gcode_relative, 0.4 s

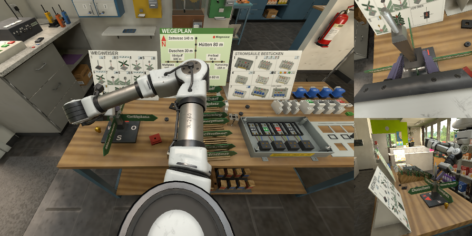R 709 297 996, 74 0 -68, 0 -100 0, 47. Base. Camera 247 -1 1464, 65 -1 -76, -2 -100 0

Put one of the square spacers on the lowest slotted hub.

G91 G1 X0.9 Y0.0 Z-27.6 A0.0 B0.0 C0.0 S37.1
